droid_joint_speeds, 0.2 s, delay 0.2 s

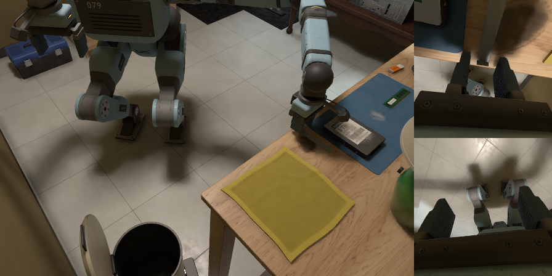R joints 114 8 -91 76 -67 98 -111, 589 36 1012, 0 0 -100, 0 -100 0, 94. L joints 115 76 -121 82 97 -84 51, 557 684 777, 0 0 -100, 73 -68 0, 36. Torso joints 31. Camera 1225 455 1445, -66 -6 -75, -9 100 1

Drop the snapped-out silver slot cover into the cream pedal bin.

[0.00, 0.00, 0.00, 0.00, 0.00, 0.00, 0.00, 0.00, -0.01, 0.00, 0.00, 0.00, 0.00, 0.01, 0.00, 0.62, 0.000]
